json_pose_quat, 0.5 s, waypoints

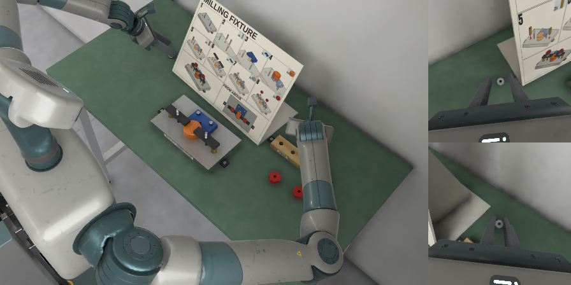R 795 -74 886, 54 39 -75, 59 -80 0, 22. L 643 459 896, 58 -16 -80, -27 -96 0, 46. Camera 3 -549 2124, 35 41 -84, 78 -63 2
{"right": {"position": [0.795, -0.074, 0.886], "rotation": [0.110, -0.888, -0.292, -0.338], "gripper": 0.022}, "left": {"position": [0.643, 0.459, 0.896], "rotation": [0.045, 0.939, -0.127, 0.317], "gripper": 0.046}}

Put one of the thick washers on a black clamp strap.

{"right": {"position": [0.734, -0.070, 0.968], "rotation": [0.115, -0.883, -0.308, -0.335], "gripper": 0.000}, "left": {"position": [0.643, 0.459, 0.897]}}
